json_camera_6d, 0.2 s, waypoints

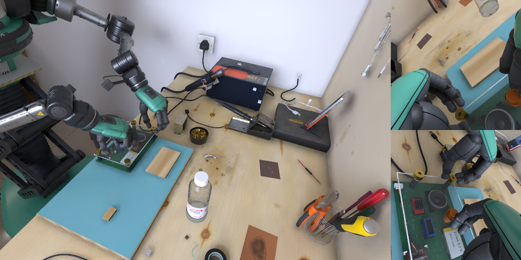R -230 53 686, -7 77 64, 89 -24 39, 49, tips 15 15 125, 24 79 126, 6 79 125, -10 40 66, -21 39 59. L -140 -11 769, -8 77 63, -90 -33 30, 20, tips 15 -29 124, 24 -64 125, 6 -64 125, -10 -40 66, -21 -39 59. Base. Camera 558, 7 -77 -64
{"right": {"position": [-0.230, 0.053, 0.686], "rotation": [-0.455, -0.590, 0.667, 0.888, -0.244, 0.389], "gripper": 0.049, "thumb": [0.015, 0.015, 0.125], "index": [0.024, 0.079, 0.126], "middle": [0.006, 0.079, 0.125], "ring": [-0.010, 0.040, 0.066], "little": [-0.021, 0.039, 0.059]}, "left": {"position": [-0.140, -0.011, 0.769], "rotation": [-0.438, 0.541, -0.718, -0.895, -0.332, 0.296], "gripper": 0.020, "thumb": [0.015, -0.029, 0.124], "index": [0.024, -0.064, 0.125], "middle": [0.006, -0.064, 0.125], "ring": [-0.010, -0.040, 0.066], "little": [-0.021, -0.039, 0.059]}, "base": [0.000, 0.000, 0.000]}

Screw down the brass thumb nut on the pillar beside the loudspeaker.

{"right": {"position": [-0.232, 0.060, 0.691], "rotation": [-0.455, -0.590, 0.667, 0.888, -0.239, 0.394], "gripper": 0.050, "thumb": [0.015, 0.014, 0.125], "index": [0.024, 0.080, 0.124], "middle": [0.006, 0.079, 0.125], "ring": [-0.010, 0.040, 0.066], "little": [-0.021, 0.039, 0.059]}, "left": {"position": [-0.139, -0.010, 0.770], "rotation": [-0.434, 0.549, -0.714, -0.897, -0.334, 0.289], "gripper": 0.018, "thumb": [0.015, -0.031, 0.124], "index": [0.024, -0.063, 0.125], "middle": [0.006, -0.062, 0.125], "ring": [-0.010, -0.040, 0.066], "little": [-0.021, -0.038, 0.059]}, "base": [0.000, 0.000, 0.000]}
